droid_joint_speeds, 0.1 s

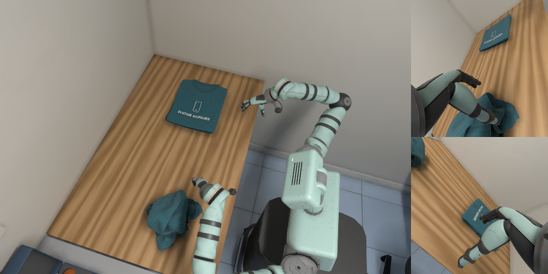R joints 109 134 -67 129 131 -83 49, 390 -408 1039, 0 0 -100, 100 0 0, 81, tips 13 -10 103, 18 89 104, 3 90 105. L joints 105 56 -57 115 107 -90 71, 502 24 993, 0 0 -100, -75 66 0, 74, tips 13 3 105, 18 -82 107, 3 -84 105. Torso joints 128. Base. Camera 412 463 2061, 12 -54 -83, -96 -29 5

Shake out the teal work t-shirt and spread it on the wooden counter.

[0.00, 0.00, 0.00, 0.00, 0.00, 0.00, 0.00, 0.00, 0.000, 0.000, 0.000, 0.000, 0.000, 0.000, 0.000, 0.000, 0.000, -0.55, -0.04, 0.20, -0.11, -0.09, 0.36, -1.10, 0.13, 0.000, 0.110, -0.010, 0.000, -0.032, -0.010, 0.000, -0.023, 0.000, -0.001, 0.000, 0.000, 0.00]
